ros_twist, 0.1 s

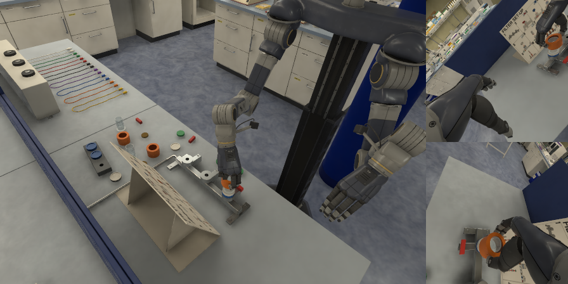R 521 -30 170, -7 -13 -99, 49 86 -15, 51, tips 15 13 124, 24 79 125, 7 79 125, -10 43 56, -22 42 50. L 443 299 292, 0 0 -100, -96 28 0, 96, tips 15 12 123, 21 -106 124, 4 -106 125, -13 -107 122, -28 -104 102. Base. Camera 1007 328 895, -54 -50 -68, -71 70 4

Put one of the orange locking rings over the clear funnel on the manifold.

right_twist: {linear: {x: -0.009, y: -0.008, z: -0.009}, angular: {x: 0.00, y: 0.00, z: 0.00}}
right_gripper: {position: 0.036}
right_thumb: {thumb_x: 0.000, thumb_y: 0.000, thumb_z: 0.000}
right_index: {index_x: 0.000, index_y: 0.000, index_z: 0.000}
right_middle: {middle_x: 0.000, middle_y: 0.000, middle_z: 0.000}
right_ring: {ring_x: 0.000, ring_y: 0.000, ring_z: 0.000}
right_little: {little_x: 0.000, little_y: 0.000, little_z: 0.000}
left_twist: {linear: {x: 0.000, y: 0.000, z: 0.000}, angular: {x: 0.00, y: 0.00, z: 0.00}}
left_gripper: {position: 0.096}
left_thumb: {thumb_x: 0.000, thumb_y: 0.000, thumb_z: 0.000}
left_index: {index_x: 0.000, index_y: 0.000, index_z: 0.000}
left_middle: {middle_x: 0.000, middle_y: 0.000, middle_z: 0.000}
left_ring: {ring_x: 0.000, ring_y: 0.000, ring_z: 0.000}
left_little: {little_x: 0.000, little_y: 0.000, little_z: 0.000}
cmd_vel: {linear: {x: 0.000, y: 0.000}, angular: {z: 0.00}}
